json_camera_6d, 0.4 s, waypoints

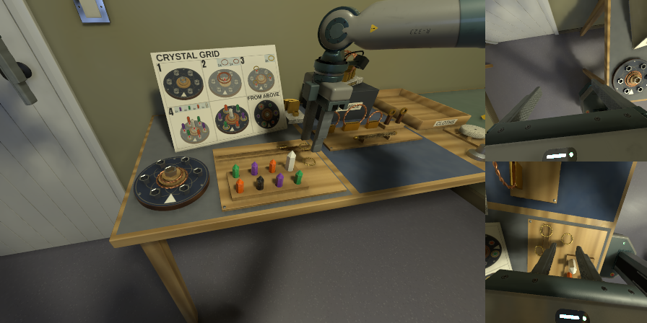R 188 -55 548, -1 79 62, 21 61 -77, 50. L -519 -125 408, 0 79 62, 98 -13 17, 128. Base. Head -12 38. Camera 368, 0 -79 -62
{"right": {"position": [0.188, -0.055, 0.548], "rotation": [0.977, -0.125, 0.171, 0.211, 0.606, -0.767], "gripper": 0.050}, "left": {"position": [-0.519, -0.125, 0.408], "rotation": [-0.213, -0.601, 0.770, 0.977, -0.133, 0.167], "gripper": 0.128}, "base": [0.000, 0.000, 0.000], "head": [-0.215, 0.662]}

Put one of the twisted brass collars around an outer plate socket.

{"right": {"position": [0.199, -0.027, 0.574], "rotation": [0.978, -0.129, 0.166, 0.210, 0.605, -0.768], "gripper": 0.050}, "left": {"position": [-0.520, -0.125, 0.408], "rotation": [-0.213, -0.602, 0.769, 0.977, -0.133, 0.167], "gripper": 0.128}, "base": [0.000, 0.000, 0.000], "head": [-0.214, 0.661]}
